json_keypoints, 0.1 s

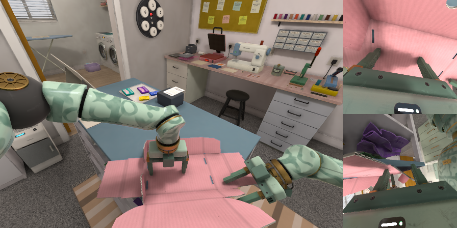R 410 -170 868, -8 81 -57, -100 -9 0, 58. L 480 29 865, 0 0 -100, 8 -100 0, 100. Base. Head 0 35. Camera 175 24 1309, 83 -1 -56, 0 -100 2
{"right": {"points": [419.6, -267.3, 937.0, 449.2, -166.0, 868.0, 371.7, -173.1, 868.0]}, "left": {"points": [480.7, 28.8, 984.8, 485.1, -30.9, 864.7, 475.8, 88.7, 864.8]}, "base": [0.0, 0.0, 0.000], "head": [0.000, 0.612]}

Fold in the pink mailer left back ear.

{"right": {"points": [424.9, -267.2, 933.8, 454.2, -165.9, 864.6, 376.8, -173.0, 865.0]}, "left": {"points": [480.9, 28.3, 973.2, 484.5, -30.1, 852.4, 475.0, 89.7, 854.1]}, "base": [0.0, -0.1, 0.000]}
